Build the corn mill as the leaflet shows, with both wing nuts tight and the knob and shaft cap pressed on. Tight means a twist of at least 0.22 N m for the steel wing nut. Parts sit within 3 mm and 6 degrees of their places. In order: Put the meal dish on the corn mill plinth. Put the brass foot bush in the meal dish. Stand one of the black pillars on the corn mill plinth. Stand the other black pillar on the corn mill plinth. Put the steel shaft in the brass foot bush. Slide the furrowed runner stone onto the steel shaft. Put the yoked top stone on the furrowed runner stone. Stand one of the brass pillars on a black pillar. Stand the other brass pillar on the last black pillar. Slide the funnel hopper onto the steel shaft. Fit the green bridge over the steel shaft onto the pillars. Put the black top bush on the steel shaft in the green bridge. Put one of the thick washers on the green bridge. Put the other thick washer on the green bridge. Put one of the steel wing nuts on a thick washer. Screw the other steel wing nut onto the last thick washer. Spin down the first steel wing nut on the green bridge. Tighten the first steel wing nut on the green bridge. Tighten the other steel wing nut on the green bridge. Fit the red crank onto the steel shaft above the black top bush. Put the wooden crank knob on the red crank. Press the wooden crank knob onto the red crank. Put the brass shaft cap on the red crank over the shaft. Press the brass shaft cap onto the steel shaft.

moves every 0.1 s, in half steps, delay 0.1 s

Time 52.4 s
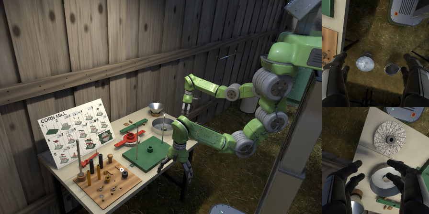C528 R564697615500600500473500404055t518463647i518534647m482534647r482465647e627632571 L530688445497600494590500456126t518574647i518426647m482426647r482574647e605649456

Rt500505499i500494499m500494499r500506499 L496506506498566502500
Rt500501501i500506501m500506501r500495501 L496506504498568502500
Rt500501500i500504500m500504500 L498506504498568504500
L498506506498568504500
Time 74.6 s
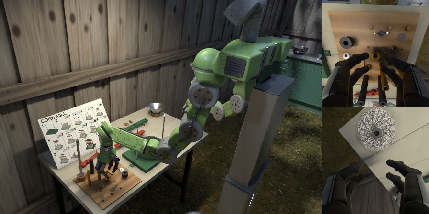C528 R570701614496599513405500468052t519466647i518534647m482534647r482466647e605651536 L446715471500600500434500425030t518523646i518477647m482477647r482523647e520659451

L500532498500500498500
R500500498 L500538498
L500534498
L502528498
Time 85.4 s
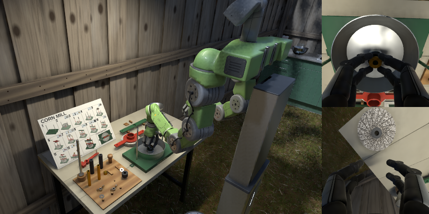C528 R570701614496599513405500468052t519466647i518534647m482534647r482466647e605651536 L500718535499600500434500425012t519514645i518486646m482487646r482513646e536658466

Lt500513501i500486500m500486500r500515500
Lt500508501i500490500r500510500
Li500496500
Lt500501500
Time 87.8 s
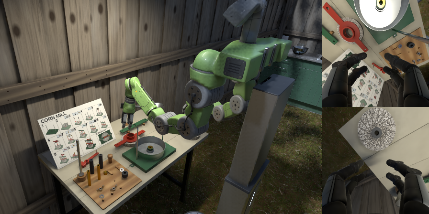C528 R570701614495599513405500468052t519466647i518534647m482534647r482466647e605652536 L460680531486599494524498403040t519528646i518472646m482472646r482528646e517641479

L434542423496456508500
L434540423496456508500
L434540423496456508500
L434540423496456510500
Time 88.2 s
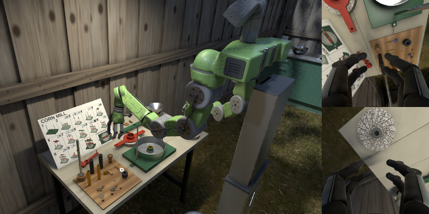C528 R570701614495599513405500468052t519466647i518534647m482534647r482466647e605652536 L445688514485598486556497417040t519528646i518472646m482472646r482528646e512643474

L432540426496456510500
L434540425496456508500
L438538429496458508500
L453530445498468508500
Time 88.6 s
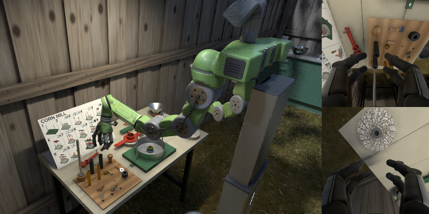C528 R570701614496599513405500468052t519466647i518534647m482534647r482466647e605652536 L430697498486596478580498440040t519528646i518472646m482472646r482528646e505643471

L469518463498480506500
L486508480500490504500
hold
hold
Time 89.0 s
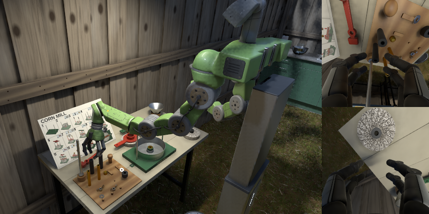C528 R570701614496599513405500468052t519466647i518534647m482534647r482466647e605652536 L422702489487596474590500455040t519528646i518472646m482472646r482528646e499641469

hold
hold
hold
hold
L502514500
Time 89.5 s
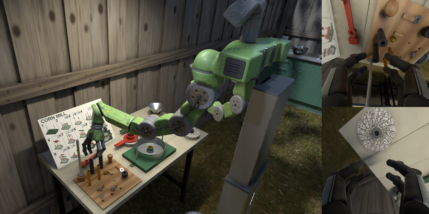C528 R570701614496599513405500468052t519466647i518534647m482534647r482466647e605652536 L423702489487596474589501455040t519528646i518472646m482472646r482528646e500641469

L504530500498500500500
L504536500
L504534500500500500500
L502526500
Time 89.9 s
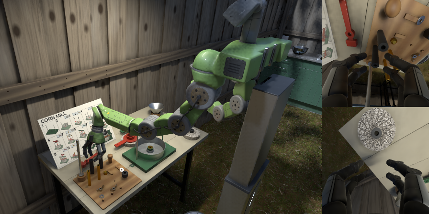C528 R570701614496599513405500468052t519466647i518534647m482534647r482466647e605652536 L423708489487595473590500456040t519528646i518472646m482472646r482528646e499642470

L502520498
L502510498
hold
hold
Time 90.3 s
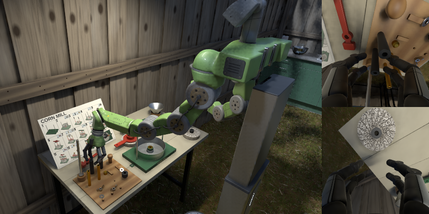C528 R570701614496599513405500468052t519466647i518534647m482534647r482466647e605652536 L423712489487596473590500456040t519528646i518472646m482472646r482528646e499642470

hold
L502498500
hold
L504498502
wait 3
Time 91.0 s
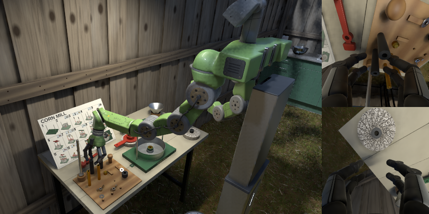C528 R570701614496599513405500468052t519466647i518534647m482534647r482466647e605652536 L423712490487596474590500455040t519528646i518472646m482472646r482528646e499642470

Lm500507502r500493502
Lm500515496r500485496
Lm500515496r500485496
Lm500515495r500485495
Lm500514494r500486494
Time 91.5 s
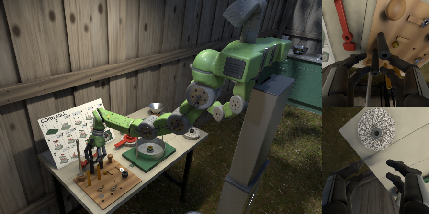C528 R570701614496599513405500468052t519466647i518534647m482534647r482466647e605652536 L423712490487596474590500456040t519528646i518472646m482483645r482517645e499642470

Lm500514494r500486494
hold
hold
hold
L502480498
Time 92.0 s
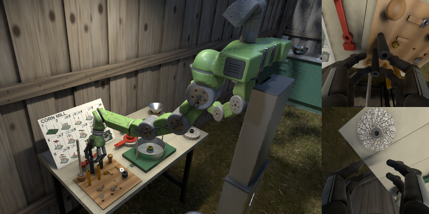C528 R570701614496599513405500468052t519466647i518534647m482534647r482466647e605652536 L423712490487596474590500456040t519528646i518472646m482484644r482516644e499642470

L502464498
L502462498
L502470498
L500480498
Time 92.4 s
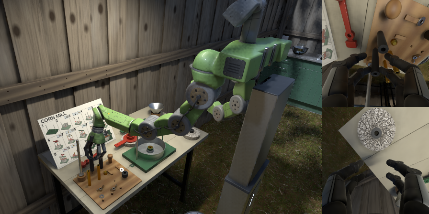C528 R570701614496599513405500468052t519466647i518534647m482534647r482466647e605652536 L423707490487596474590500455040t519528646i518472646m482484644r482516644e500642470

hold
hold
hold
hold
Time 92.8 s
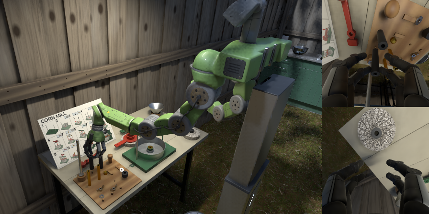C528 R570701614496599513405500468052t519466647i518534647m482534647r482466647e605652536 L423705489487596474590500455040t519528646i518472646m482484644r482516644e500641470

L507480522500508500500
L507460548500518500500
L508444568500526500500
L510436578500530500500
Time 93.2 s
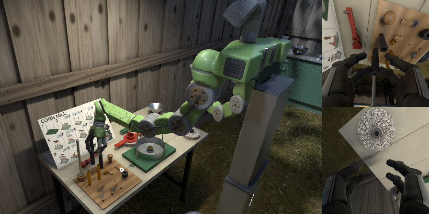C528 R570701614496599513405500468052t519466647i518534647m482534647r482466647e605652536 L424699496484596475585500448040t519528646i518472646m482484644r482516644e500640472

L512432582500530500500
L514432582500532500500
L524434579500534498500
L536436577500534500500
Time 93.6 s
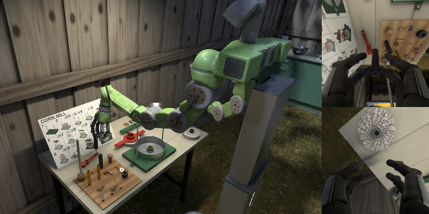C528 R570701614496599513405500468052t519466647i518534647m482534647r482466647e605652536 L426685514479595479570500429040t519528646i518472646m482484644r482516644e500635479

L552444573500532500500
L564450567500532500500
L575456560500532498500
L583462556500532498500
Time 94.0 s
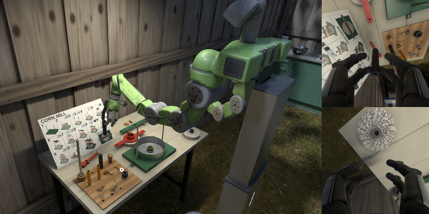C528 R570701614496599513405500468052t519466647i518534647m482534647r482466647e605652536 L437674530474595485551500414040t519528646i518472646m482484644r482516644e505631486

L587466552500532500500
L587466550500532500500
L589466550500532498500
L589468550500530498500
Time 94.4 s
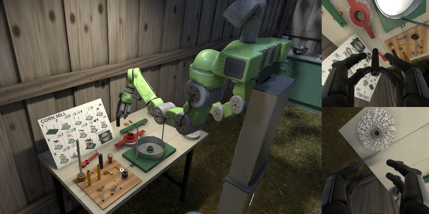C528 R570701614496599513405500468052t519466647i518534647m482534647r482466647e605652536 L456666542471595492528500404040t519528646i518472646m482484644r482516644e515632488

L589468550500530498500
L587468550500530498500
L587468550500530498500
L587466550500532500500
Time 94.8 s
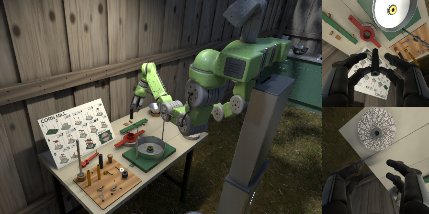C528 R570701614496599513405500468052t519466647i518534647m482534647r482466647e605652536 L475659554470595498506500400040t519528646i518472646m482484644r482516644e524630491

L587466550500532500500
L587466550500532498500
L587466550500532498500
L587466550500530500500
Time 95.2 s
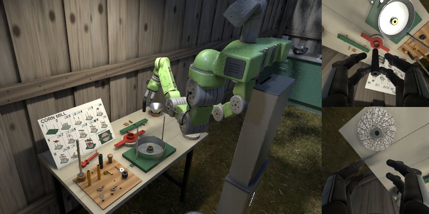C528 R571701614496599513405500468052t519466647i518534647m482534647r482466647e605652536 L494652566470595505481500402040t519528646i518472646m482484644r482516644e531626495

L585468548500530500500
L581468544500530498500
L565474535502524498500
L543482523502514500500
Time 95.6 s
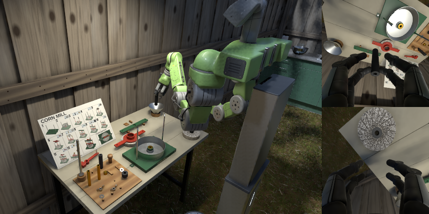C528 R571701614496599513405500468052t519466647i518534647m482534647r482466647e604652536 L512645577472595511460499408040t519528646i518472646m482484644r482516644e539620501

L520490510500508500500
hold
L500498496502500498500
hold
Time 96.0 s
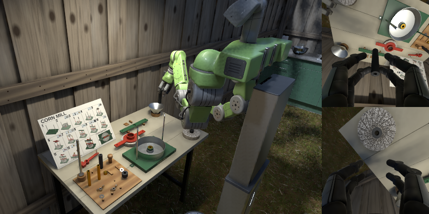C528 R570701614496599513405500468052t519466647i518534647m482534647r482466647e604652536 L515644579473595512456499410040t519528646i518472646m482484644r482516644e541618503

B499501500
B492505500
B479512499
B466519499
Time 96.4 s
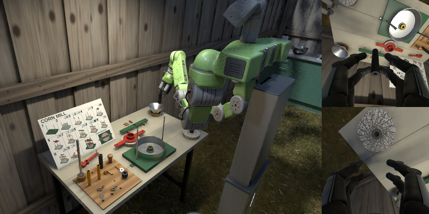C528 R571702613496599513405500468052t519466647i518534647m482534647r482466647e605652535 L516644578474596512456500410040t519528646i518472646m482484644r482516644e541618501

L506490480502500502500 B459523498
L506490480 B458523498
B466519499
B479512500
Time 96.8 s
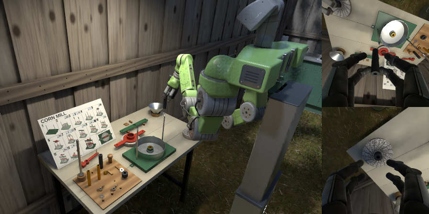C528 R579700592495599514405500468052t519466647i518534647m482534647r482466647e612652517 L524643557473595514456500410040t519528646i518472646m482484644r482516644e548619483

hold
hold
hold
hold
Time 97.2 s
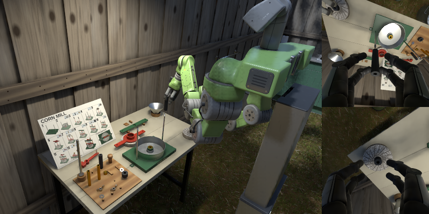C528 R579701590496599513405500468052t519466647i518534647m482534647r482466647e613652512 L524644556473595513456500410040t519528646i518472646m482484644r482516644e549619479

hold
hold
hold
hold
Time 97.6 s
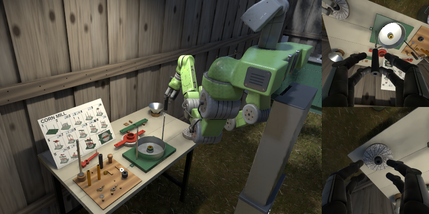C528 R580700589495599513405500468052t519466647i518534647m482534647r482466647e614652512 L525643555473595514456500410040t519528646i518472646m482484644r482516644e549619478

hold
hold
L498496502
L498492498
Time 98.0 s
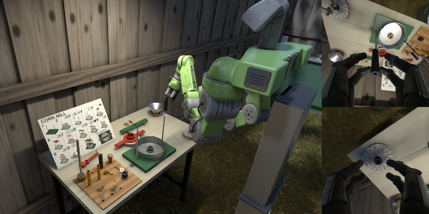C528 R580701591496599513405500468052t519466647i518534647m482534647r482466647e613652512 L524644556473595513456500410040t519528646i518472646m482484644r482516644e549619479

L498492494
hold
hold
hold
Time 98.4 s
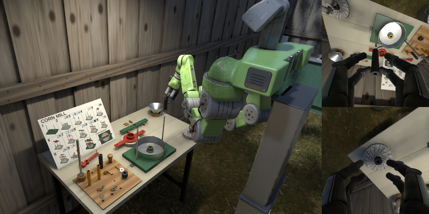C528 R580701590496599513405500468052t519466647i518534647m482534647r482466647e613652512 L524643556473595513456500410040t519528646i518472646m482484644r482516644e549618479

hold
hold
hold
hold
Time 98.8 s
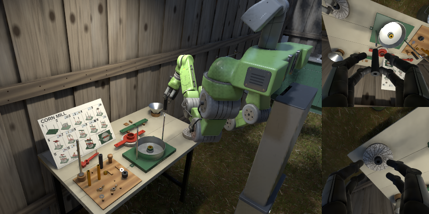C528 R580701590496599513405500468052t519466647i518534647m482534647r482466647e613652512 L524643556473595513456500410040t519528646i518472646m482484644r482516644e549618479

hold
hold
L500498494
hold
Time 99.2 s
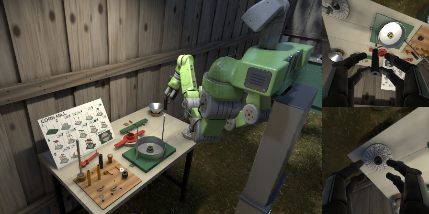C528 R580701590496599513405500468052t519466647i518534647m482534647r482466647e613652512 L524643556473595513456500410040t519528646i518472646m482484644r482516644e549618479

L500498494
hold
hold
L504508494
L508518492
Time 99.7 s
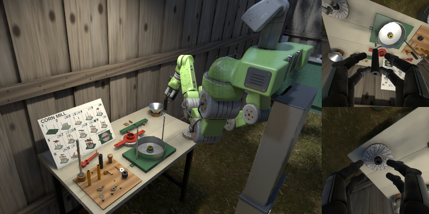C528 R580701590496599513405500468052t519466647i518534647m482534647r482466647e613652512 L524643556473595513456500410040t519528646i518472646m482484644r482516644e549618479

L508520492
L504516492
L500514496
L498514498
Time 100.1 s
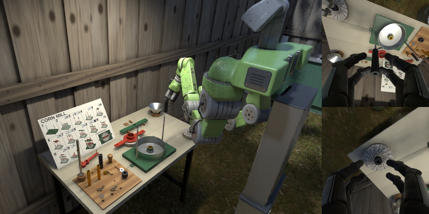C528 R580701590496599513405500468052t519466647i518534647m482534647r482466647e613652512 L525647555473595513456500410040t519528646i518472646m482484644r482516644e550621477

L494514498
L494516498
L498514498
L502512496
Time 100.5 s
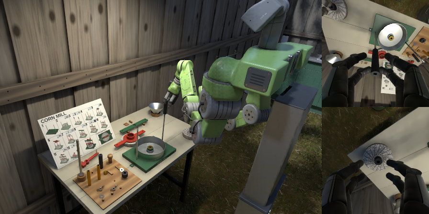C528 R580701590496599513405500468052t519466647i518534647m482534647r482466647e613652512 L524651555473595513456500410040t519528646i518472646m482484644r482516644e549623477

L502508496
hold
hold
L500496496
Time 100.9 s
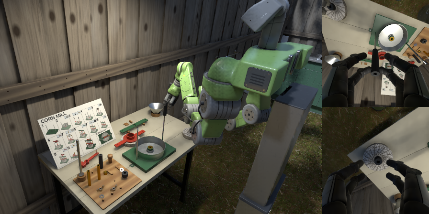C528 R580701590496599513405500468052t519466647i518534647m482534647r482466647e613652512 L524653555473595513456500410040t519528646i518472646m482484644r482516644e549624477

L500500496
L500522496
L500544496
L502558496
L502560496
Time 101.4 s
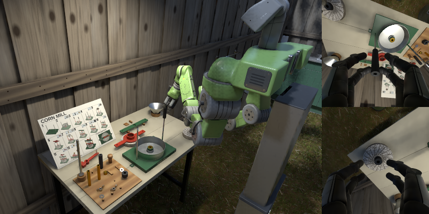C528 R580701590496599513405500468052t519466647i518534647m482534647r482466647e613652512 L524659555473595513456500410040t519528646i518472646m482484644r482516644e550627476

L500562496
L500562498
L502562498
L502562496
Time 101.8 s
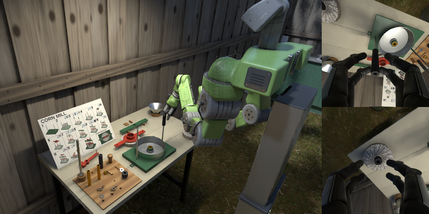C528 R580701590496599513405500468052t519466647i518534647m482534647r482466647e613652512 L524673555473595513456499410040t519528646i518472646m482484644r482516644e550633473

L500562496
L500562496
L502562496
L502562496
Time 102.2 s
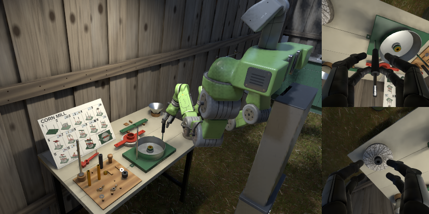C528 R580701590496599513405500468052t519466647i518534647m482534647r482466647e613652512 L524687555473595513456499410040t519528646i518472646m482484644r482516644e550638471

L502562496
L502562496
L502556496
L500548496
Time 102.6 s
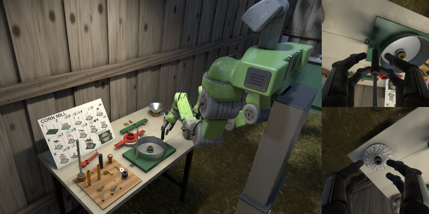C528 R580701590496599513405500468052t519466647i518534647m482534647r482466647e613652512 L524701555473595513456499410040t519528646i518472646m482484644r482516644e550642470

L500536496
L502524496
L502512496
hold
